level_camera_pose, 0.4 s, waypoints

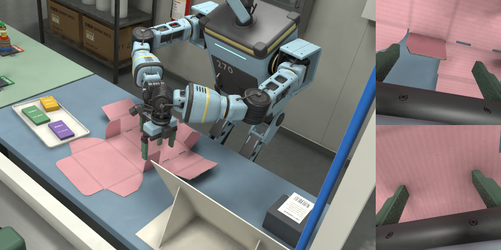R -34 918 1254, 0 100 0, -70 0 72, 96. L 0 848 1079, 1 100 0, 72 -1 69, 110. Base. Camera 933, 7 56 83, 99 -12 0
R492730564500600500430500572096 L500712520501600500572499569110 B500500500

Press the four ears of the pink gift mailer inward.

R491734564501600500430501571096 L500715519501600500572499569110
